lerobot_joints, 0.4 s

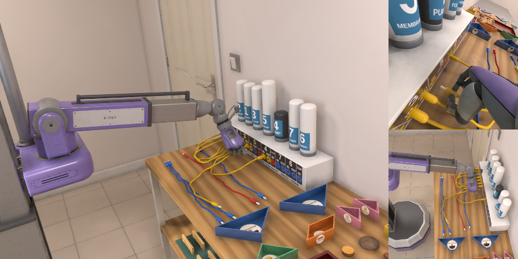R joints 4 80 169 -23 -68 101, 755 -104 32, 28 26 -93, -3 -96 -28, 0, tips 18 35 106, 20 56 103, 7 32 69, -8 29 63, -17 31 56. Torso joints 707. Base. Camera -7 -1365 767, 38 85 -38, 89 -44 -11
{"j1.pos": 4.2, "j2.pos": 80.1, "j3.pos": 168.8, "j4.pos": -22.7, "j5.pos": -67.5, "j6.pos": 101.2, "grip.pos": 0, "thumb_x.pos": 18.4, "thumb_y.pos": 35.1, "thumb_z.pos": 106.1, "index_x.pos": 19.6, "index_y.pos": 56.0, "index_z.pos": 103.2, "middle_x.pos": 6.9, "middle_y.pos": 32.4, "middle_z.pos": 69.4, "ring_x.pos": -8.1, "ring_y.pos": 28.8, "ring_z.pos": 63.3, "little_x.pos": -17.2, "little_y.pos": 30.8, "little_z.pos": 55.6, "t1.pos": 706.8, "forward.pos": 0.0, "left.pos": 0.0, "turn_left.pos": 0.0}

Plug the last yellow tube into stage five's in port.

{"j1.pos": 4.4, "j2.pos": 80.2, "j3.pos": 183.5, "j4.pos": -22.6, "j5.pos": -67.4, "j6.pos": 100.4, "grip.pos": 0, "thumb_x.pos": 20.0, "thumb_y.pos": 49.7, "thumb_z.pos": 96.0, "index_x.pos": 22.5, "index_y.pos": 42.0, "index_z.pos": 94.2, "middle_x.pos": 6.9, "middle_y.pos": 32.5, "middle_z.pos": 69.5, "ring_x.pos": -8.6, "ring_y.pos": 29.1, "ring_z.pos": 62.3, "little_x.pos": -16.4, "little_y.pos": 30.8, "little_z.pos": 55.7, "t1.pos": 706.8, "forward.pos": 0.0, "left.pos": -0.1, "turn_left.pos": 0.0}
